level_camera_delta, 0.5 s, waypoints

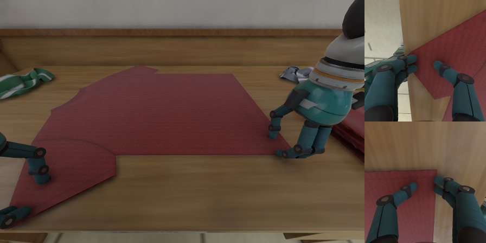R 231 230 183, -1 100 0, 2 0 -100, 33, tips 0 -26 145, 12 25 146, -12 25 147. L -265 231 74, 1 100 -1, 0 1 100, 34, tips 0 26 146, 12 -25 147, -12 -25 147. Base. Head 0 42. Camera 1049, 0 67 74, 100 0 0

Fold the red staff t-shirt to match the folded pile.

R500504500500500500501t500499500i500500501m500500500 L500503500500500500499t500500499i500501500m500501500 B500500500
